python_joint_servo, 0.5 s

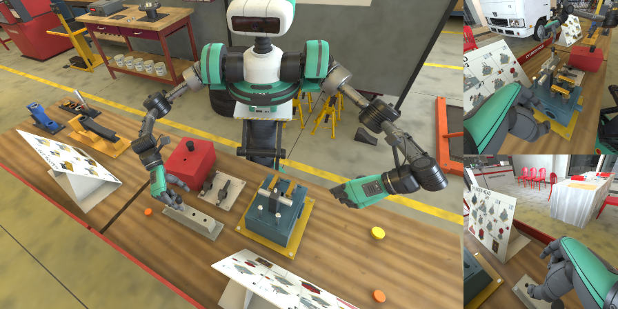R joints 50 58 -37 95 83 -55 33, 580 -220 1011, -1 60 -80, 100 2 0, 37, tips 15 11 125, 15 82 125, 7 44 74, -10 40 66, -21 39 59. L joints 66 46 -37 65 107 -103 -30, 505 273 1041, -47 -27 -84, -51 86 1, 12, tips 15 -28 124, 15 -66 126, 6 -43 74, -10 -40 66, -22 -39 60. Torso joints 276. Base. Camera 938 73 1647, -66 -19 -73, -17 98 -10
right.servo_j([0.870, 1.005, -0.642, 1.664, 1.443, -0.964, 0.576])
right.gripper.move(0.037)
right.move_thumb(0.015, 0.011, 0.125)
right.move_index(0.015, 0.082, 0.125)
right.move_middle(0.007, 0.044, 0.074)
right.move_ring(-0.010, 0.040, 0.066)
right.move_little(-0.021, 0.039, 0.059)
left.servo_j([1.159, 0.811, -0.648, 1.129, 1.871, -1.792, -0.530])
left.gripper.move(0.012)
left.move_thumb(0.015, -0.028, 0.124)
left.move_index(0.015, -0.066, 0.126)
left.move_middle(0.006, -0.043, 0.074)
left.move_ring(-0.010, -0.040, 0.066)
left.move_little(-0.022, -0.039, 0.060)
torso.move(0.276)
base.move(0.000, 0.000, 0.000)

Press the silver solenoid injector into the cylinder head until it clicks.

right.servo_j([0.660, 1.271, -0.577, 1.768, 1.588, -0.781, 0.553])
right.move_thumb(0.015, 0.012, 0.124)
left.servo_j([1.162, 0.808, -0.650, 1.124, 1.869, -1.794, -0.532])
left.move_index(0.015, -0.066, 0.125)
left.move_little(-0.021, -0.039, 0.060)
